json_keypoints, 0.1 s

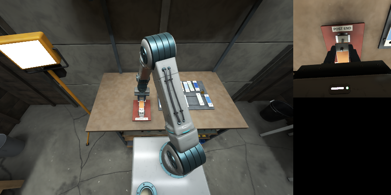R 490 176 90, -7 7 -100, 0 -100 -7, 35. Base. Camera -3 148 794, 59 -2 -81, -3 -100 0
{"arm": {"points": [498.5, 167.6, 209.3, 489.8, 203.2, 91.8, 489.8, 148.2, 88.0]}, "base": [0.0, 0.0, 0.000]}

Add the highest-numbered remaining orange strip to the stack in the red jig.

{"arm": {"points": [499.4, 167.6, 183.2, 490.9, 200.3, 65.5, 490.9, 151.3, 62.1]}}
